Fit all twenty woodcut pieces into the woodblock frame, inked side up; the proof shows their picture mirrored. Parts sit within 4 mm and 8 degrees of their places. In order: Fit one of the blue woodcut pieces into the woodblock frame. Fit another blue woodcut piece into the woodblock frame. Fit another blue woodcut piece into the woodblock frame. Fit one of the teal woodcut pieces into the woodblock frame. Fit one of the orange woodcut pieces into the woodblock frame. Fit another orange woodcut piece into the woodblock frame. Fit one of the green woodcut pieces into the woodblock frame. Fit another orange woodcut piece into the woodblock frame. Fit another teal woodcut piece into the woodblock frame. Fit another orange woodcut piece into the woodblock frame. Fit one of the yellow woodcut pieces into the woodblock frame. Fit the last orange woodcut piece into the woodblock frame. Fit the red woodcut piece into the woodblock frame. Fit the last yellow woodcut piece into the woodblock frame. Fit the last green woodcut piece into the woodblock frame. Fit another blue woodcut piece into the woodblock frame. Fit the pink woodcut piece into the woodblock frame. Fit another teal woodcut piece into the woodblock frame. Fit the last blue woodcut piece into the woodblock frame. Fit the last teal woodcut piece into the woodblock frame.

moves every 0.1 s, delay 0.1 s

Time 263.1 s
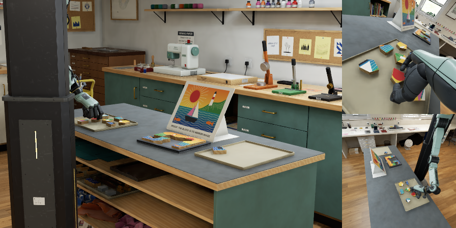C511 R389642934511598516581500442028t522523629i522589631m508553590r487548579e364571855

Ri500495500
Rt500501500i500499500
Rt500503499i500497499m500500498r500500499
Rt500506498i501494498m500499496r500500496
Rt500507498i501493498
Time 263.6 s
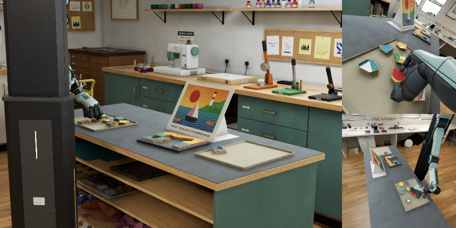C511 R389642934511598516581500442025t522525629i522586631m508553589r487548579e364571855

Rt500508498i501492498m500500496r500500496
Rm500500496r500500497
Rm500500496r500500497
Ri501492497m500500496r500501497
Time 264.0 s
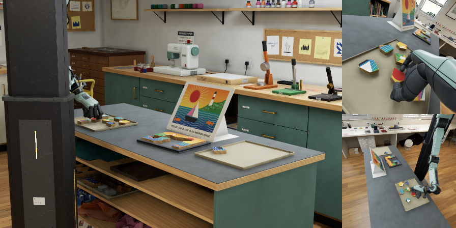C511 R389642934511598516581500442024t522526629i522586631m508552584r487548574e364571855

hold
R500499500m500500496r500501497
R500496500
R500490500m500501497r500501497
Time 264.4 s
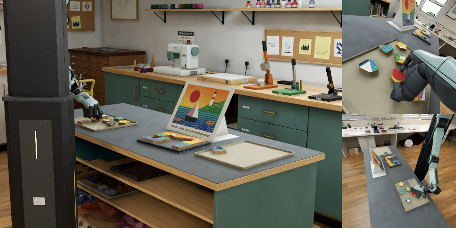C511 R389642934511598516581500442024t522526629i522586631m508552580r487549571e364571855

R500484500
R502482498
R506482494500498500500m500501499r500501499
R512484488500496500500
